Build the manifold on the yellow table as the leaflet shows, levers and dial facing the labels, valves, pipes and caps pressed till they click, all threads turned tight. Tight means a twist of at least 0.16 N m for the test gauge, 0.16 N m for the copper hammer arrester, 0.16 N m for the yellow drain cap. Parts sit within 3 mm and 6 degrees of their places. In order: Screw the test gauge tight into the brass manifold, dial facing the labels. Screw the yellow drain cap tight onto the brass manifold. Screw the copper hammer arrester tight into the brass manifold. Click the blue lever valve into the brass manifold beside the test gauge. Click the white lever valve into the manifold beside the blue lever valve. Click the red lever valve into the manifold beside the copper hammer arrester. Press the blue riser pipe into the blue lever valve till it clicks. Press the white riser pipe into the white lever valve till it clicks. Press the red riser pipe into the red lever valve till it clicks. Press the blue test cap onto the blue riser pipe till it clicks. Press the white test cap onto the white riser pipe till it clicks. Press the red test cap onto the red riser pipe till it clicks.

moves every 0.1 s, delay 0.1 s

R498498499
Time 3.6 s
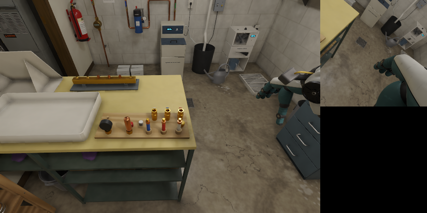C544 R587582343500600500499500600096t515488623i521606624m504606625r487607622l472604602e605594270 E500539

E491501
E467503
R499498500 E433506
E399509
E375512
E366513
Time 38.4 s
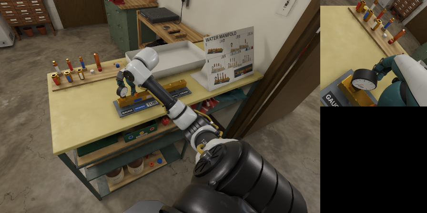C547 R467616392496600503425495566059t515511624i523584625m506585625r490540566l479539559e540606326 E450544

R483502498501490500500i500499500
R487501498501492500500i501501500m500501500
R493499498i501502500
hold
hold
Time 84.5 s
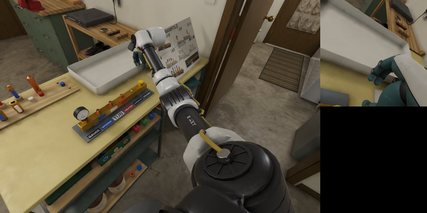C547 R479612435498600504443495582035t515522624i524572625m506572625r490540566l479539560e518586340 E450544

B510499520
B518499535
B525499549
B531499561
B535499570
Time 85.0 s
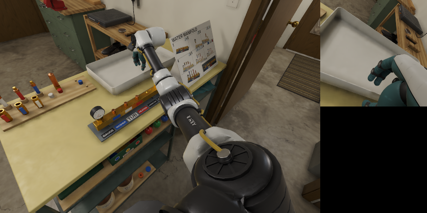C547 R479612435497600504443495582035t515522624i524572625m506572625r490540566l479539560e521586339 E450544

B537500575
B538500577
B538500576
B537500574
B533500566
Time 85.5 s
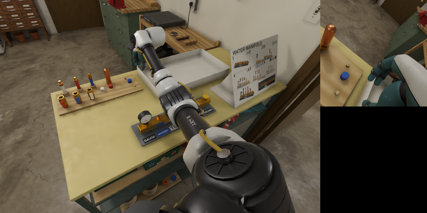C547 R479612435498600504443495582035t515522624i524572625m506572625r490540566l479539560e523586338 E450544

B528499556
B522499544
B514499530
B506500514
hold
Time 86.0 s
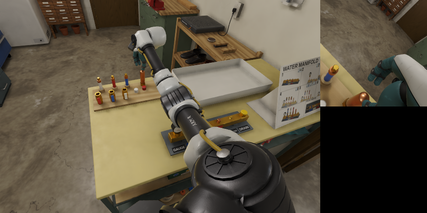C547 R480612435498600504443495582035t515522624i524572625m506572625r490540566l479539560e521586339 E450544

hold
hold
hold
hold
hold
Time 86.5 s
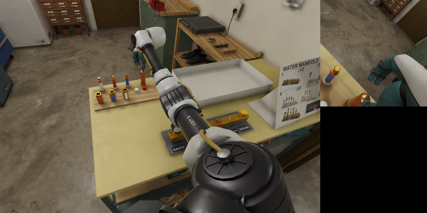C547 R479612435497600504443495582035t515522624i524572625m506572625r490540566l479539560e518586340 E450544

hold
hold
hold
hold
R505503498
R510507497500501501500
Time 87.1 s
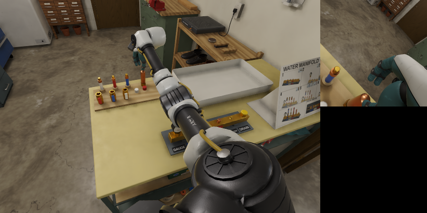C547 R479612435498600504443495582035t515522624i524572625m506572625r490540566l479539560e518586340 E450544

R510513497
R506517498
R501520498
R499519498
R500512498
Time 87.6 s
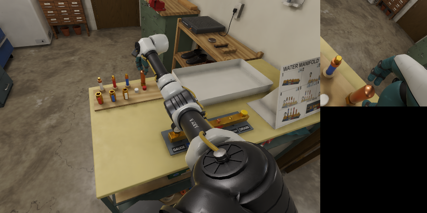C547 R482620435497600504444495582035t515522624i524572625m506572625r490540566l479539560e522589339 E450544

R501504498
hold
Rt500504500i500496500m500495500
hold
Rt500504500i500496500m500495500
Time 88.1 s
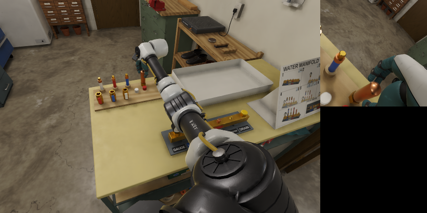C547 R482623435497600504444495582033t515522624i524571625m506571625r490540566l479539560e522590338 E450544

Rt500504500i500496500m500495500
Ri500496500m500495499
Rt500503500i500496500m500494499
Rt500499500i500496500m500500499
Ri500496500m500501500
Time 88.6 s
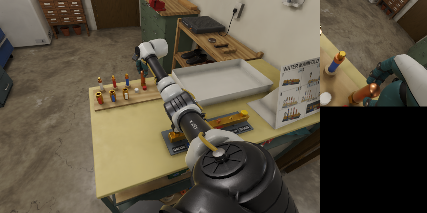C547 R482623435497600504444495582022t515527624i524564625m506564625r490540566l479539560e522590338 E450544

Rt500503500i499500500m500498500
Rt501509498i499499499m500495499r500500499l500500499
R500496498t501510498i499498499r500500497l501500497
R500488498t501510498i499496499m500495498
R500477498r500500497l501501497
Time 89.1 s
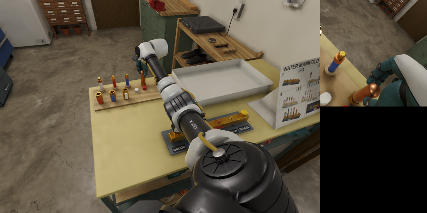C547 R482623435497600504444495582021t515528624i524564625m507564626r490540565l479539558e522590338 E450544

R501466498500504500500t501510498i499495499m499494498r500500497
R502460497500507500500r500500497l500500498
R502460497500508500500t501512497m500493497r500500497l500500498
R502465497500507500500t501513496i499494498m500493497r500500497l500500498
R502479497500505500500t501514496l500501498
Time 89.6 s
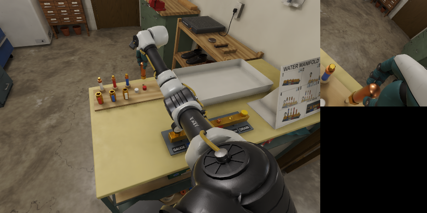C547 R483608435497600504450495586020t515528624i523563625m506563625r490540560l479540554e522587340 E450544

R501490498r500501498l500501498
hold
Rt500513496l500501499
Rr499501499l500501499
B500501497
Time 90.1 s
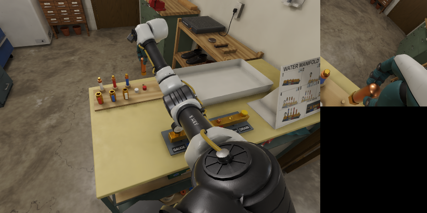C547 R483603434497600504454495589020t515528624i523563625m506563625r491541557l478541552e521586341 E450544

B498505488
Rr500502499 B496512475
B493518462
B491524450
B490529440
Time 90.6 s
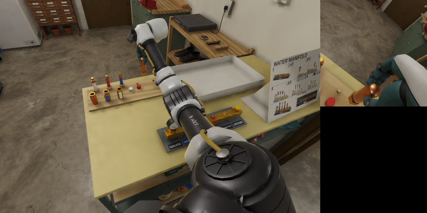C547 R483604434497600504454495589020t515528624i523563625m506563625r490543556l478542551e521586339 E450544

B489533430
B488535425
B488538421
B488539419
B488538419
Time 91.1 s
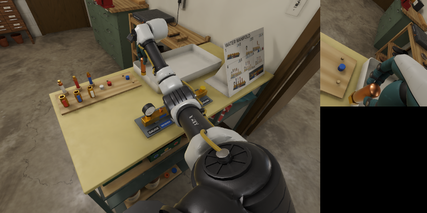C547 R483604434497600504454495589020t515528624i523563625m506563625r490543556l478542551e521586340 E450544

B488536423
B489533430
R500499499 B490529438
B492525447
B493519459
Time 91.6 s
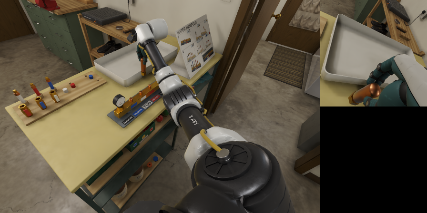C547 R483603435497600504454495589020t515528624i523563625m506563625r490543556l478542551e521586341 E450544

B495513471
R500498500500500499500 B497507484
hold
hold
hold
